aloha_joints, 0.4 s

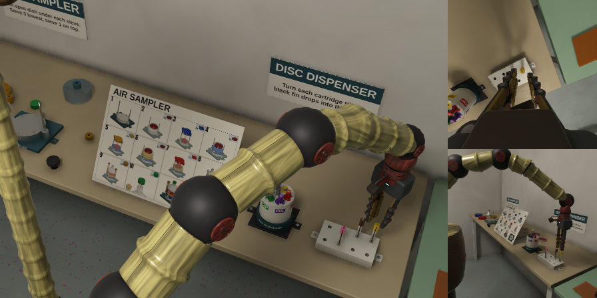R joints 7 47 19 58 1 55 -5, 784 -92 918, 1 1 -100, -4 -100 -1, 25. Torso joints 263. Base. Camera -258 -481 2105, 53 49 -69, 71 -70 5
[0.126, 0.822, 0.335, 1.011, 0.009, 0.960, -0.089, 0.19, 0.263, 0.000, 0.000, 0.000]

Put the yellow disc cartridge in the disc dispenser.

[0.124, 0.852, 0.344, 1.000, 0.009, 0.933, -0.088, 0.07, 0.263, 0.000, 0.000, 0.000]
